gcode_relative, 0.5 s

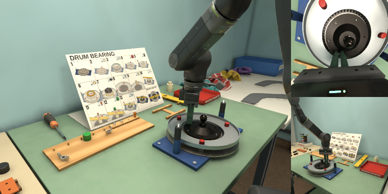R 339 -353 905, 0 0 -100, 1 100 0, 7. Base. Camera 320 348 1239, 24 -91 -34, -96 -27 2

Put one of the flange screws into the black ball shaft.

G91 G1 X0.2 Y0.1 Z-1.1 A-0.1 B0.2 C-63.6 S0.1
